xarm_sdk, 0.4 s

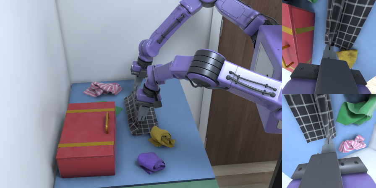R 610 -258 87, 30 7 -95, 93 21 30, 2. L 560 -33 86, 30 8 -95, -93 -21 -31, 2. Base. Camera 435 950 890, 10 -82 -57, -99 -11 -2
right.set_servo_cartesian([609.9, -258.1, 86.8, 162.2, -0.2, 102.7])
right.set_gripper_position(22)
left.set_servo_cartesian([560.4, -33.2, 86.5, -162.2, 0.5, -76.9])
left.set_gripper_position(22)
base.move(0.0, 0.0, 0.0)

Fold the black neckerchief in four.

right.set_servo_cartesian([582.9, -263.6, 54.2, 168.3, -0.2, 102.7])
right.set_gripper_position(19)
left.set_servo_cartesian([533.4, -39.3, 53.4, -168.0, 0.3, -76.9])
left.set_gripper_position(25)
